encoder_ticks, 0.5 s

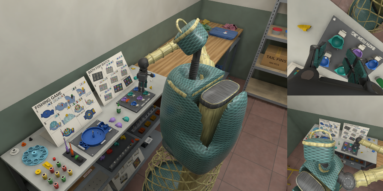R joints 105 44 68 128 -89 -74 50, 562 -109 75, 0 0 -100, -51 86 1, 61. Torso joints 622. Camera -512 903 1137, 57 -55 -61, -67 -74 3
3237,2552,2820,3501,1039,1205,2621,61,622

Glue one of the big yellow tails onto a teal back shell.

3251,2699,2784,3495,1022,1188,2327,61,622
